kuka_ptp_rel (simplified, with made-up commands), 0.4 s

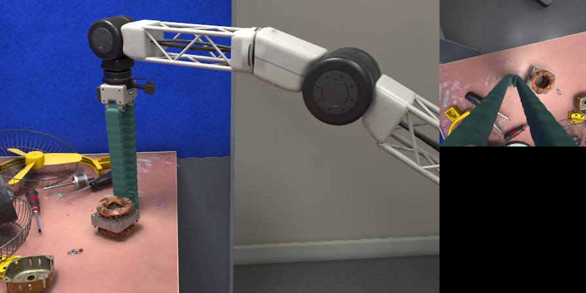R joints -15 58 32 0 91 -11, 1158 294 776, 1 0 -100, -44 90 0, 1. Torso joints 171. Camera 246 1014 1363, 60 -71 -36, -77 -64 0

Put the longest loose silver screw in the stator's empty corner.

PTP_REL {A1 0.41, A2 -1.93, A3 4.22, A4 0.22, A5 -2.33, A6 24.65}
GRIP(0.0)
